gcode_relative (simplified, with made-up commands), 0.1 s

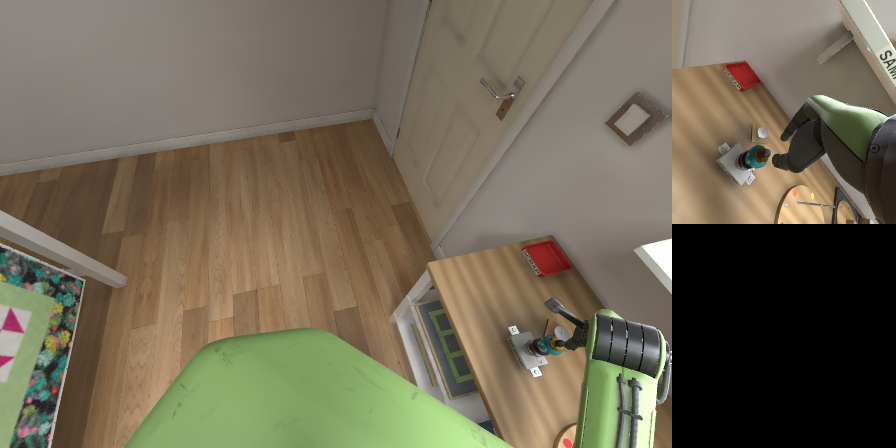R 432 -353 183, -9 -15 -98, 86 -51 0, 14, tips 15 26 124, 15 66 126, 6 43 74, -10 40 66. Base. Camera 108 34 789, 44 26 -86, 51 -86 0

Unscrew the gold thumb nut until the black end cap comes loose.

G91 G1 X0.0 Y0.0 Z0.0 A0.0 B0.0 C0.0 S13.5
